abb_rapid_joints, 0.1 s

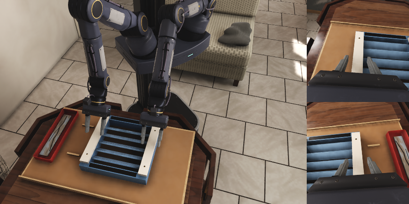R joints 47 36 -15 123 -14 -34 0, 317 -551 848, 45 -44 -78, -70 -71 -1, 58. L joints -64 95 -28 54 25 11 -2, 494 -373 847, 48 -47 -74, -70 -71 0, 58. Torso joints 575. Base. Camera 1010 -652 1749, -58 33 -74, 51 86 -2
T_ROB_R: MoveAbsJ [47.3,35.6,-15.3,123.0,-14.1,-33.6,0.2], vmax, fine, tool0;
T_ROB_R: g_MoveTo 57.8;
T_ROB_L: MoveAbsJ [-64.0,94.8,-27.8,53.6,24.7,10.8,-1.6], vmax, fine, tool0;
T_ROB_L: g_MoveTo 57.8;
Set_torso [575.1];
Set_base [0.0,0.0,0.0];

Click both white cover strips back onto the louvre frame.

T_ROB_R: MoveAbsJ [48.8,24.5,-15.9,131.2,-18.3,-31.3,0.2], vmax, fine, tool0;
T_ROB_L: MoveAbsJ [-65.3,83.5,-24.4,68.3,23.1,6.8,-5.1], vmax, fine, tool0;
